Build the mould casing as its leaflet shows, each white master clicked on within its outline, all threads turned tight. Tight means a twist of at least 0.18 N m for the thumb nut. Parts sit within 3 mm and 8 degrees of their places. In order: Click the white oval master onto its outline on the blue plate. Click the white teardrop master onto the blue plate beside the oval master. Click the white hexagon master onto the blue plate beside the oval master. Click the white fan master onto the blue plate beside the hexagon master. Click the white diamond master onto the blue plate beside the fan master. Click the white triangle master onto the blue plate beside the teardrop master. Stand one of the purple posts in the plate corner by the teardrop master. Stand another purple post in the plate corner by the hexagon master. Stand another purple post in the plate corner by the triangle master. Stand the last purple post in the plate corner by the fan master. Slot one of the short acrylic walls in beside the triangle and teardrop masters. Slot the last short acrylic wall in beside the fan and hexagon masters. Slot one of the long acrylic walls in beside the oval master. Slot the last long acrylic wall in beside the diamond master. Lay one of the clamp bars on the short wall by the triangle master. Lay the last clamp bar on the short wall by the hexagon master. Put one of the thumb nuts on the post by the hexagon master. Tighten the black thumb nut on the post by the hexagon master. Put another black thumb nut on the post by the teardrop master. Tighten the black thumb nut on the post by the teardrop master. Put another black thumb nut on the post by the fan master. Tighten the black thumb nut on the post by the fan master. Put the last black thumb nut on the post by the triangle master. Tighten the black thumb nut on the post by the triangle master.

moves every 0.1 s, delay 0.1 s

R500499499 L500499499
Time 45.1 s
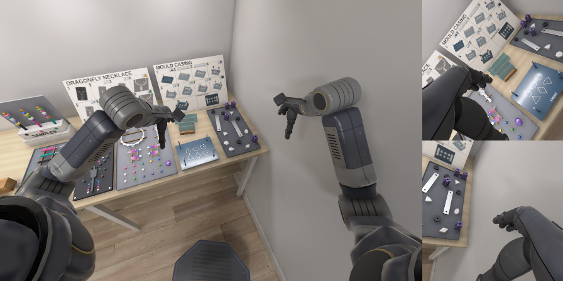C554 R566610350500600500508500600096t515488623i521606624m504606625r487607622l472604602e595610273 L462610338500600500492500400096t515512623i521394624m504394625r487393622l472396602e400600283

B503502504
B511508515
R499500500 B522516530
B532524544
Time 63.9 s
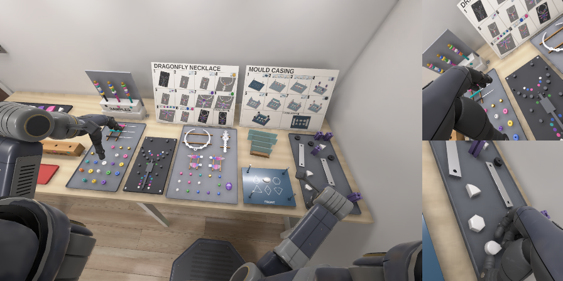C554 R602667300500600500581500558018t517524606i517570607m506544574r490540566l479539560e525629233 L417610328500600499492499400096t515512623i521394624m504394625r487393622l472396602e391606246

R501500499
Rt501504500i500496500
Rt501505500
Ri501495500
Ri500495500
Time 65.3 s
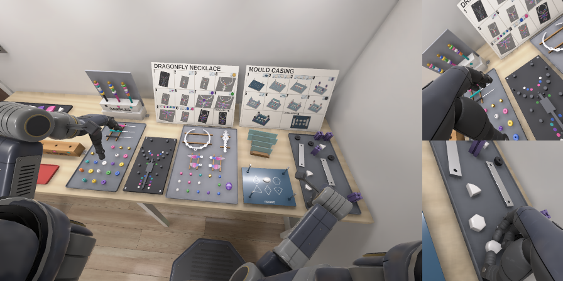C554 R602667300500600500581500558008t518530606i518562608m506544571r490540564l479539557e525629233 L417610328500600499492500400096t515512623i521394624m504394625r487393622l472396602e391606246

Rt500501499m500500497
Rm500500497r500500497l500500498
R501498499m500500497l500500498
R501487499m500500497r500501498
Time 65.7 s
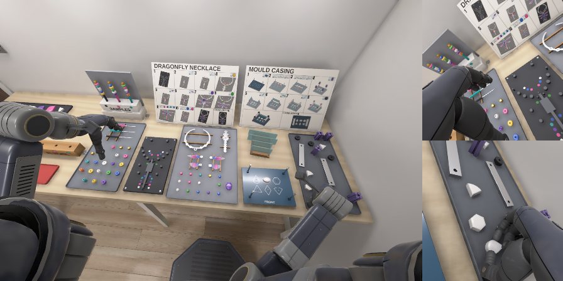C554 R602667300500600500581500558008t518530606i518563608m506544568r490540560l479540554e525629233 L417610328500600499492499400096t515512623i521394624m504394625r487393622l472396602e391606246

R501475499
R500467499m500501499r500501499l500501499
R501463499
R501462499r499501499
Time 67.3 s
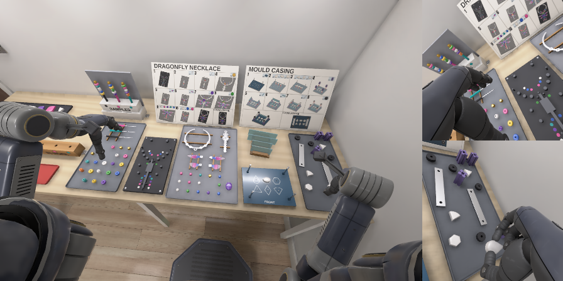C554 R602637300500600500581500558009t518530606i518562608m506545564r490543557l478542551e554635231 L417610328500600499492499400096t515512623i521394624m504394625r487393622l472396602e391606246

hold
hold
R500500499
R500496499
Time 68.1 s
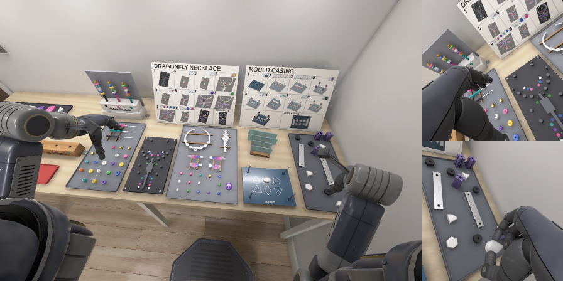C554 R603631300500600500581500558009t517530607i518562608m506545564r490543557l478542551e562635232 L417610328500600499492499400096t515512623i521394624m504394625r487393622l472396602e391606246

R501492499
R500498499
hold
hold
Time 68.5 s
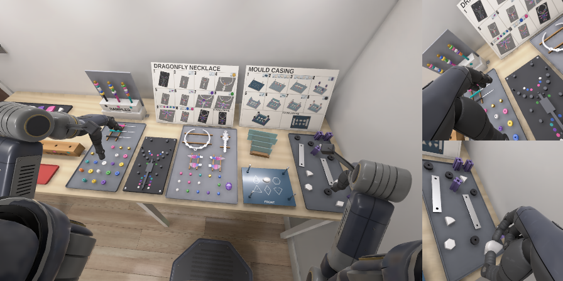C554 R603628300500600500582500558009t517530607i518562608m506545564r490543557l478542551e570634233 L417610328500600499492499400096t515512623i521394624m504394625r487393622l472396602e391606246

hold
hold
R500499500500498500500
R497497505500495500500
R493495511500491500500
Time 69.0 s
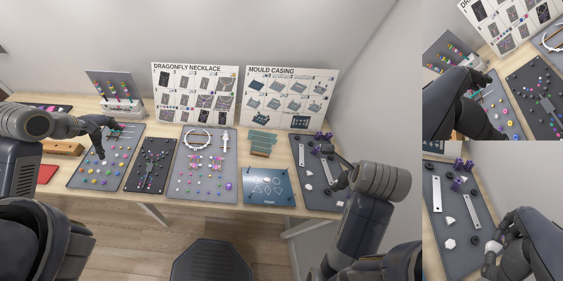C554 R602628300500600500581500559009t517530607i518562608m506545564r490543557l478542551e570633233 L417610328500600499492499400096t515512623i521394624m504394625r487393622l472396602e391606246

R488492517500486500500
R482490522501480500500e531490507
R475488525501474500500t500503499l500499501e537485508
R466487526500469501500e538482511
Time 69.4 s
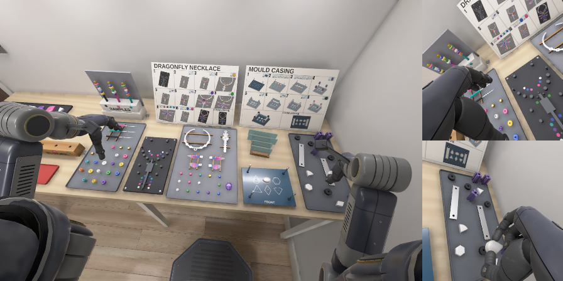C554 R597625308501600500566500575009t517530607i518562608m506545564r490543557l478542551e580631235 L417610328500600499492500400096t515512623i521394624m504394625r487393622l472396602e391606246

R457488524500465501500t500504498i501493497m500500499r500500499e536480514
R450490518501462500500t501505498l501501499e534479512
R446493509501461500500t501506497i502492496e531479508
R446497499500463501500t501507497i502491496m500500499e527479505
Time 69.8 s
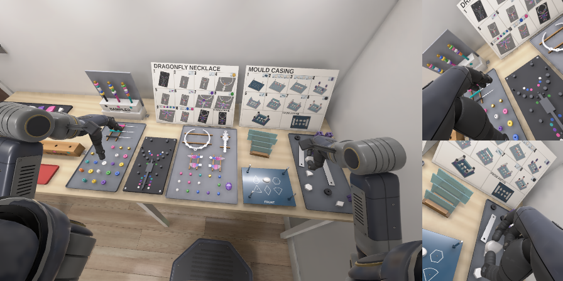C554 R582621317501600500528500596009t517530607i518562608m506545564r490543557l478541552e597622241 L417610328500600499492499400096t515512623i521394624m504394625r487393622l472396602e391607246

R451501491500466501500t500508496i502490495e523480501
R460502486500471501500e519483497
R471502485500479502500e514487496
R483502489501487502500e508492496
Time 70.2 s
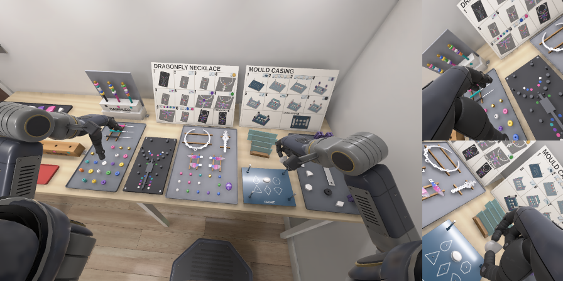C554 R558620316501600500470501595009t518530607i518562608m506545563r490543556l479542551e607613243 L417610328500600499492499400096t515512623i521394624m504394625r487393622l472396602e391607246

R493501495t500507497i502491496e503497497
Rt500504498i501494497r500501499
Rt499503498i500495497
Rm500500501r499500500
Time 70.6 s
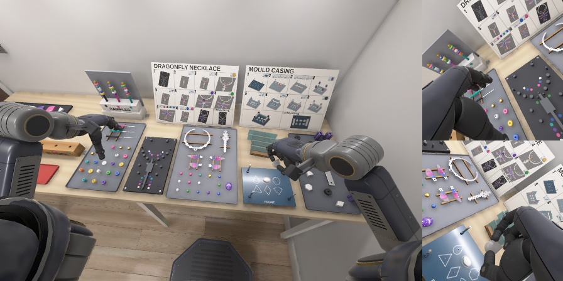C554 R553620313500600500459500591009t518530607i519562608m506545563r490543556l479542551e610611242 L417610328500600499492500400096t515512623i521394624m504394625r487393622l472396602e391606246

Rr500499501l500499501
hold
hold
R500499498
hold
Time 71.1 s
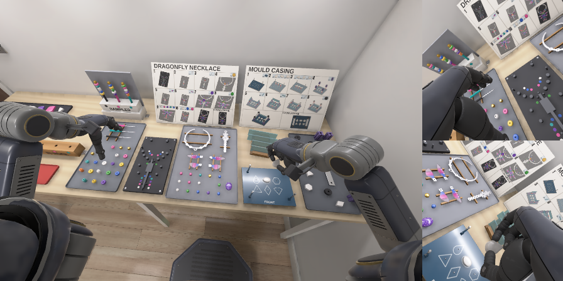C554 R553621313500600500460500591009t518530607i518562608m506545564r490542557l478541552e610611241 L417610328500600499492499400096t515512623i521394624m504394625r487393622l472396602e391607246

hold
R497516502500491500500
R494534504500481500500
R493546506500475500500
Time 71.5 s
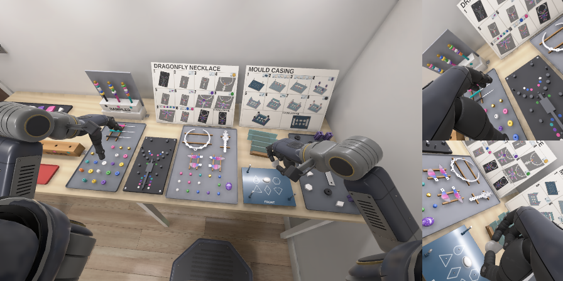C554 R553623314500600500455500589009t518530607i518562608m506545564r490542557l478541552e609612240 L417610328500600499492500400096t515512623i521394624m504394625r487393622l472396602e391607246

R493552507500473500500t499504498i501494497
R493554507500474500500t500505497i502493496r500500499l500501499
R493552506501477500500t500506497i502492496m500500499
R495543503501485500500t500507497i502491496e497503503
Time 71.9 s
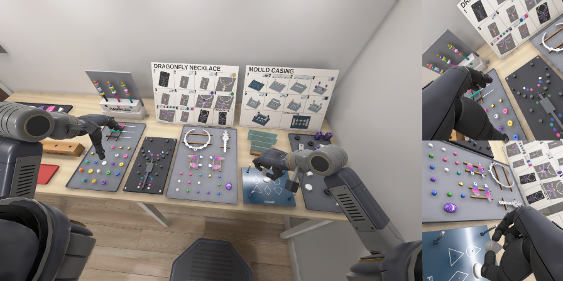C554 R549645317500600499424501565009t518530607i518562608m506545564r490542557l478541552e606615237 L417610328500600499492500400096t515512623i521394624m504394625r487393622l472396602e391606246

R498532500501492500500t500508496i501490495r499501499
R500517499
R500505499t500507497i501492496
Rt500506497
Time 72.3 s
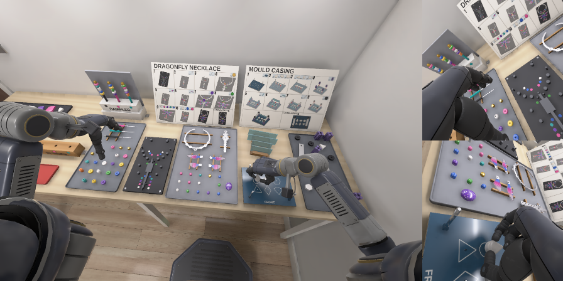C554 R548660318500600500415500552009t518530607i518562608m506545563r490543556l478542551e604616237 L417610328500600499492499400096t515512623i521394624m504394625r487393622l472396602e391606246

Rt500503498i501495497
Rm500500501r500500501
Rl501499501
R500502500500499500500t499504498i501494497
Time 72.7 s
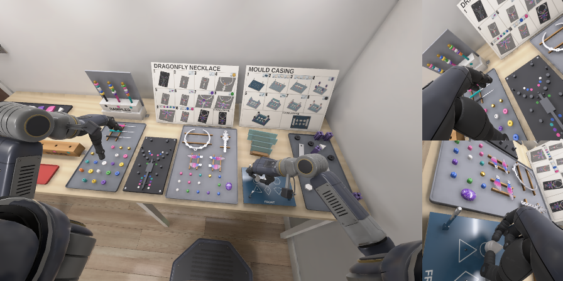C554 R548660318500600500415500553009t518530607i518562608m506545563r489543556l478542551e604616237 L417610328500600499492499400096t515512623i521394624m504394625r487393622l472396602e391606246

R500507501500498500500
R500510501500498500500m500500499r500500499l500501499
R500511500
R500510499
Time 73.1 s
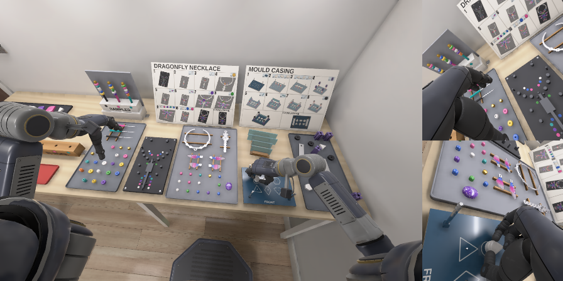C554 R548663318500600500414500551009t518530607i518562608m506545563r490543557l478541552e604617238 L417610328500600499492499400096t515512623i521394624m504394625r487393622l472396602e391606246

R501511498
R501510499t500506497i501493497
R500509499t500507497i501492497
R500506499t501507498i502490497
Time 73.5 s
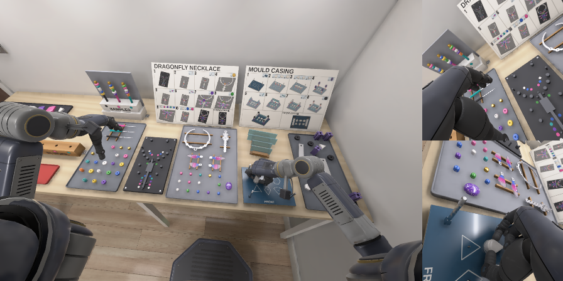C554 R548665319500600500414500551008t518531605i518563607m506545563r490543556l478542551e603617239 L417610328500600500492500400096t515512623i521394624m504394625r487393622l472396602e391607247

R500501499t501508497i502489496
R499498499t501509497i502488496
Ri502488495
hold
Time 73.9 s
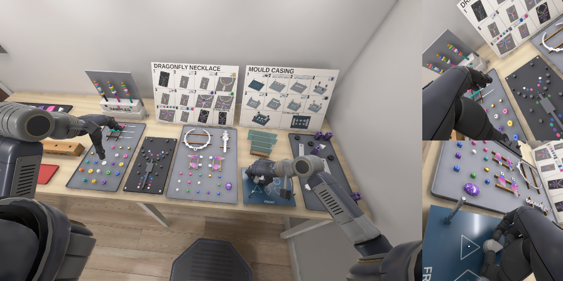C554 R548664319500600500414501550008t518531606i518562608m506545563r490543556l478542551e603617238 L417610328500600499492499400096t515512623i521394624m504394625r487393622l472396602e391606246

Rt501510495
Rt500509495i501490494
Rt500505498i501495497
Rt501500500i501500500
Rt500498500i500501500
Rt500496501i500503500
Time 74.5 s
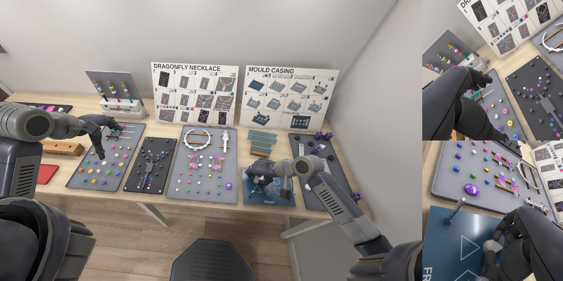C554 R548664319500600500414500551008t518531606i518562608m506545563r490543556l478542551e603617238 L417610328500600499492500400096t515512623i521394624m504394625r487393622l472396602e391606246

Rt500495500i500504500 L500500499
Rt500495501i500506500m500499503r500499502l500499501
Rt499498500i499504500m500499507r500500504l501497503
Rm500498507r500499504l500499504
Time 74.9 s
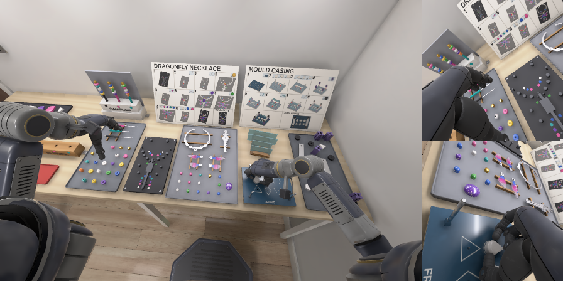C554 R548664318500600500414500551014t518526607i518565608m506545563r490543556l478542551e603617238 L417610328500600499492499400096t515512623i521394624m504394625r487393622l472396602e391607246

R503491499501501500500t499497499i499504499m500500506r500498506l501499506
R506476498501502499500m500500505r500498505l501499505
R515467497501506499500r500500503
R527465496502512499500r500500502l500500502
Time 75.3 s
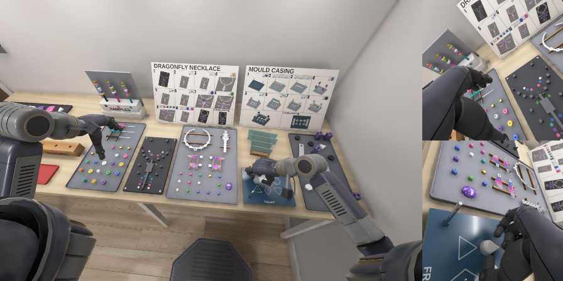C554 R549660318501600500415500552020t517523606i517571608m506543572r490541563l478540557e605616237 L417610328500600499492499400096t515512623i521394624m504394625r487393622l472396602e391607246

R539472494503518498500m500500501r500500502
R549484492503523497500l500500501e500495465
R555494492503526496500
R556498492503526496500
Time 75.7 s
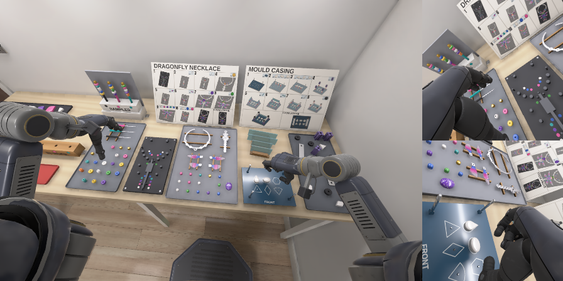C554 R565648316504600504431500572021t517522606i517572607m506543574r490541565l478539559e606614226 L417610328500600499492499400096t515512623i521394624m504394625r487393622l472396602e391607246

R552504492502524496500
R545514494501521496500e495496478
R540521495501519496500e517475481
R536526495501517496500e527465486
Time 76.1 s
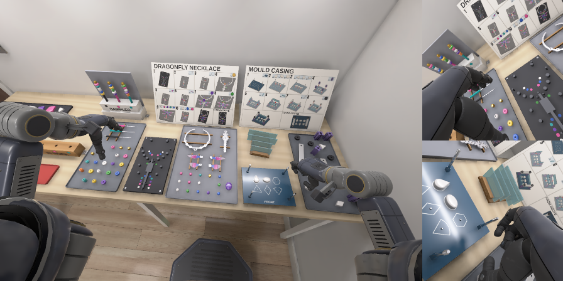C554 R588651314512599504462500592021t517522606i517572607m506543574r490541566l478539559e602613213 L417610328500600499492500400096t515512623i521394624m504394625r487393622l472396602e391607246

R531527495501514497500e519474492
R518517497501508498500e508488497
R505505498
hold
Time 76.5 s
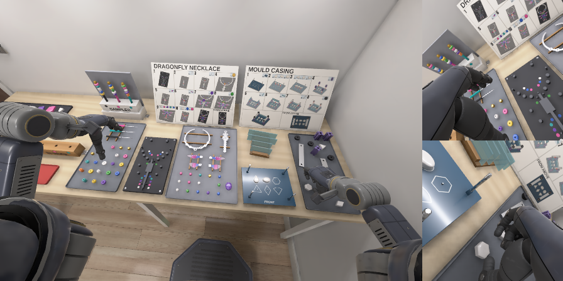C554 R601660312516599502481501598021t517522606i517572607m506543574r490541566l478539559e610602209 L417610328500600499492499400096t515512623i521394624m504394625r487393622l472396602e390607246

R499499499
hold
hold
R501508499
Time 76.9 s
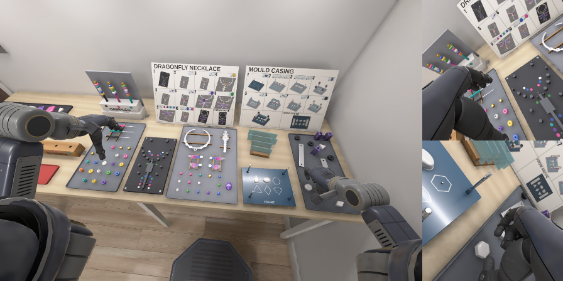C554 R601661312517599503482500598021t517522606i517572607m506543574r490541566l478539559e610603209 L417611328500600499492499400096t515512623i521394624m504394625r487393622l472396602e391607246

R501515499501501501500e499502501
R500515499e502499502
R500511499e504497503
hold
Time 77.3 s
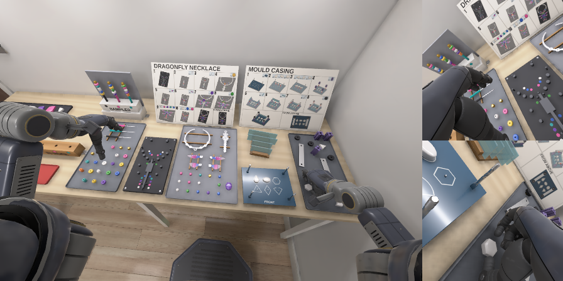C554 R601666312516599503482500598021t517522606i517572607m506543574r490541566l478539559e610603209 L417610328500600499492500400096t515512623i521394624m504394625r487393622l472396602e391607246

R500501499
hold
Rt500505500i500495500
hold
Ri500495500
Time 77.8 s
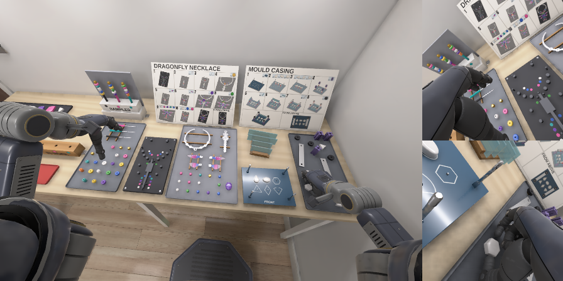C554 R601667312516599504482499598018t517524606i517570608m506543574r490541566l478539559e611602210 L417610328500600499492500400096t515512623i521394624m504394625r487393622l472396602e391607246

Ri501495500
Rt501501500i501495500
Rt501502500i501495500
Rt500499500i499500500
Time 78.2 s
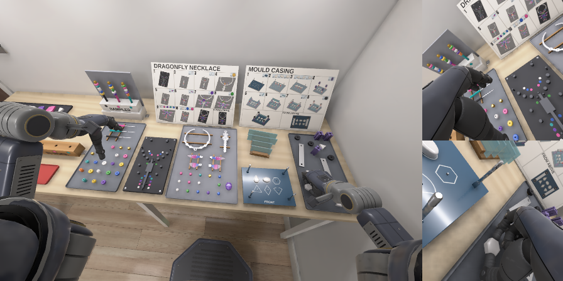C554 R601667312516599503482499598012t517527606i518564608m506543574r490541566l478539559e611602210 L417610328500600499492499400096t515512623i521394624m504394625r487393622l472396602e391607246

Rt500502499i500498499m500500499r500500499
Rt500506498i501495497m500500497r500500497l501500497
Rt500508497i501492496
Rm500500497r500500497
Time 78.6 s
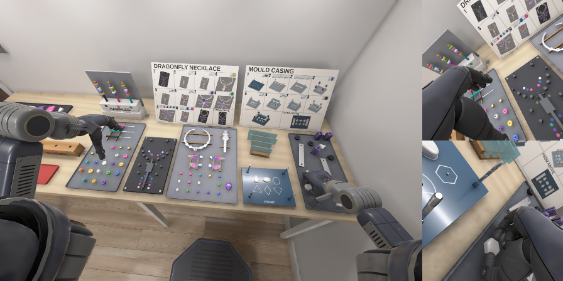C554 R601667312516599503482499598011t517528606i518564608m506543572r490541564l479539558e611602210 L417610328500600499492499400096t515512623i521394624m504394625r487393622l472396602e391607246

Rt501508497i502490496m500500497r500500497l501501497
Rm500500497
Rt500508497m500500497r500500497
Rm500500497r500501497l500500498
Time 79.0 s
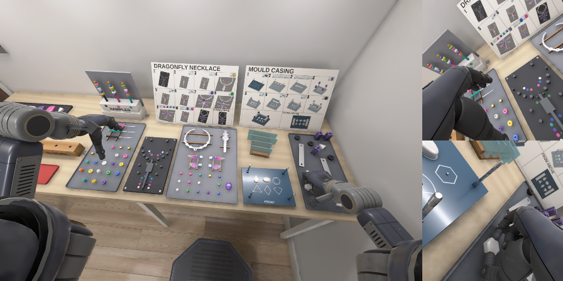C554 R601667312516599504482499598011t518528606i518564608m506543568r490541561l479540555e611602210 L417610328500600499492500400096t515512623i521394624m504394625r487393622l472396602e391607246

R497493500500498500500e508491503
R492480501500495500500m500500497r500501497l500500498e521473508
R483468502500489500500e532453516
R471460504500481500500e532447523
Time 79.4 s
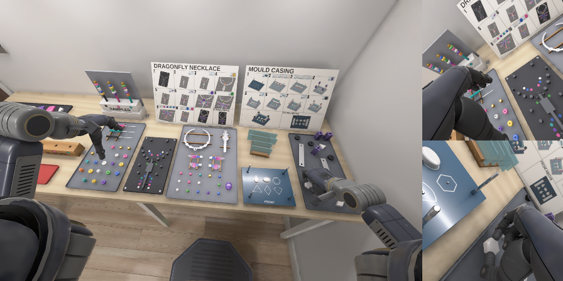C554 R599661313516599504477500597011t518528607i518564608m506543565r490541557l479540552e615597211 L417610328500600499492499400096t515512623i521394624m504394625r487393622l472396602e390607246

R463463506500475500500m500501498r500501499l500501499e525454528
R459475507500473500500
R459494508500472500500
R460513508500473501500e504503535
